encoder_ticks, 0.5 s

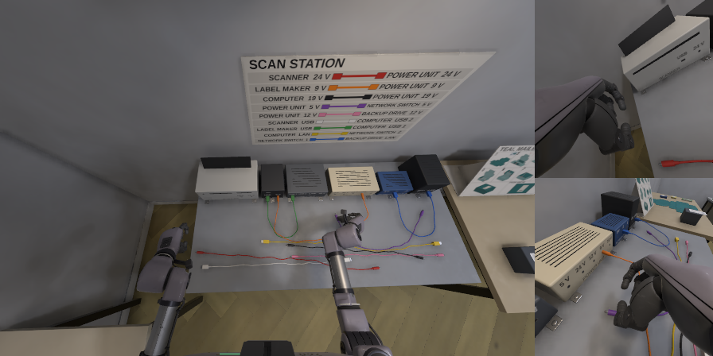R joints -14 4 89 -33 -53 111, 398 -374 77, 44 14 -89, 12 -99 -10, 11, tips 15 28 109, 22 64 110, 5 43 74, -11 40 66, -27 38 59. L joints -38 13 125 -7 -46 26, 293 333 167, 10 2 -99, -98 -19 -10, 13, tips 16 -27 108, 23 -66 109, 5 -43 74, -11 -40 66, -27 -38 59. Torso joints 604. Base. Head 0 66. Camera 219 0 934, 41 0 -91, 0 -100 0
1891,2093,3059,1669,1446,3306,11,15,28,109,22,64,110,5,43,74,-11,40,66,-27,38,59,1612,2191,3467,1963,1527,2344,13,16,-27,108,23,-66,109,5,-43,74,-11,-40,66,-27,-38,59,604,0,0,2048,2047,2799

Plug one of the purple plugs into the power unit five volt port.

1866,2079,3027,1608,1444,3420,10,15,29,109,22,64,109,5,44,73,-11,40,67,-27,38,59,1613,2191,3467,1963,1527,2343,13,15,-27,108,22,-66,109,5,-43,74,-12,-40,66,-27,-38,59,604,0,0,2048,2047,2799
